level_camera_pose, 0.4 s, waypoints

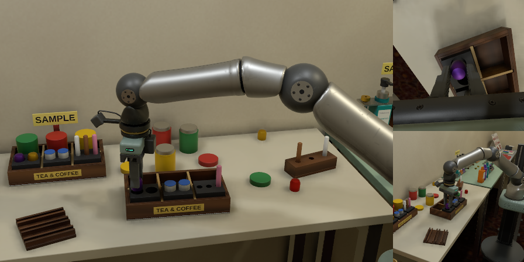R -130 663 1100, 0 100 0, 11 0 99, 26. Camera 1573, 1 44 90, 100 -2 0
R468666525500600500511500599026

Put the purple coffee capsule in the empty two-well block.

R468668525500600500511500599024
